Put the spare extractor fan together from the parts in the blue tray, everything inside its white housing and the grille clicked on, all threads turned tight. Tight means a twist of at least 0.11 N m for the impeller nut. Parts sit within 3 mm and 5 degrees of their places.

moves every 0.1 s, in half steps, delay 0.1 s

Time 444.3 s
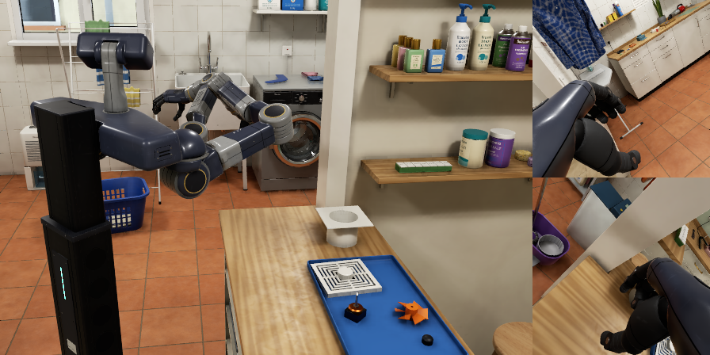C520 R496631670504599491594500533039t515509625i515583626m506543574r490540566l479539560e511592601 L412620732458585531587547488055t515486624i521417626m504416625r488417622l473415609e446621640

R559524419489494495500t500501500i499500500m500501500r500501500l501500500e538508418 L585520460535556534500t500497500i500502500m500501500
R559524419489494495500t500506499i500493499m500500499e536522418 L579522458537558528500t500508500i500496500m500499500r500501500
R558524421489494495500t500498500i500504500m500500501r500500501e532534421 L576524456537560524500
R558524421489494495500t500499500e527538417 L574526455538562519500
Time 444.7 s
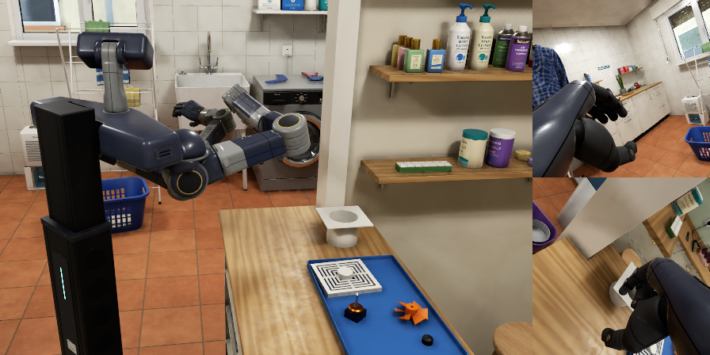C520 R510637651507598483593500537033t515513625i515579625m506544574r490540566l479539560e520595582 L432624725460559570561574472043t515479624i521422625m504419625r488418622l473416609e438646616

R558524421489494495500e521538411 L572528454536564511500
R558524421489494495500e512534410 L572528454533566507500
R559524419489494495500e503524407 L572530451530568505500
R559524419490492494500e493516403 L572532451528568501500
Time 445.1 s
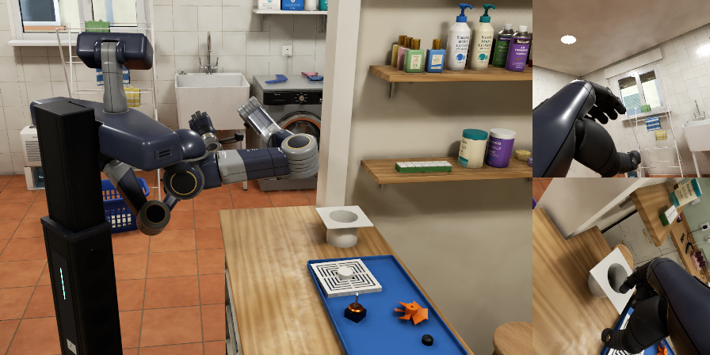C520 R524642632511596475591500542035t515512625i515582626m506543575r490540566l479539560e524603562 L451629715497533595537588471054t515487624i521419625m504419625r488418622l473416609e416670605

R556524420490492494500e484502402 L572532451524568499500
R556524420490494494500e477498407 L572532451520568499500
R559524419490494494500e472508411 L571532453514566500500
R559526419490494494500e468518413 L571534453509566501500
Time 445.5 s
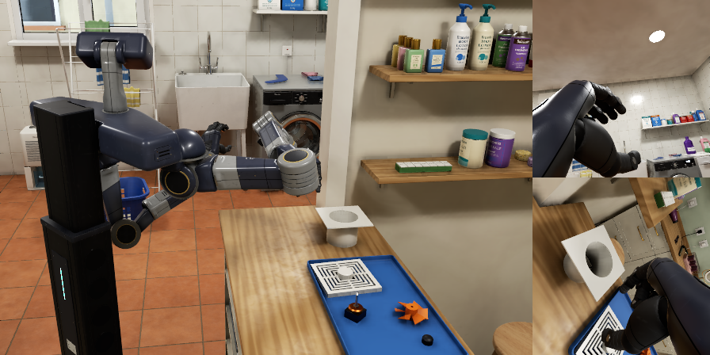C520 R538648614517593469588500547035t515512625i515582626m506543575r490540566l479539560e521605540 L470635703547514587522594473054t515487624i521419625m504419625r488418622l473416609e392686613

R559526419492494495500e462514421 L572534451508566503500
R557524422492494495500 L569534452507562504500
R548520433492494495500 L559530459503552507500
R538518444493496496500 L548524466500542507500
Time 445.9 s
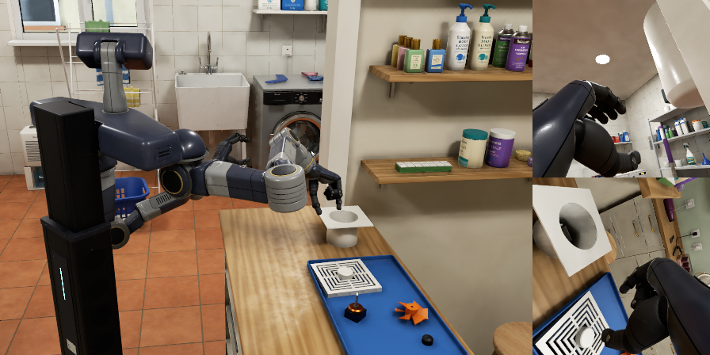C520 R551654596522590463586500551035t515512625i515582626m506543575r490540566l479539560e513608522 L488643691583511555505596472054t515487624i521419625m504419625r488418622l473416609e382690625

R535516449493496496500e473510464 L543520470502536508500
R534516451494496494500e472506466 L543520470504536509500e506500542
R535516449494496494500e473506471 L544520469502534511500
R535516449495496497500 L546520465502534511500
